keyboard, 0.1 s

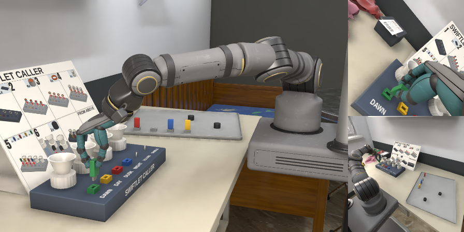R -165 289 748, 0 100 0, -95 0 32, 7, tips 13 28 104, 20 47 106, 5 48 105. Base. Camera 395, 0 24 97, 100 -1 0

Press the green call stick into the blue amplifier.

> q1 x7
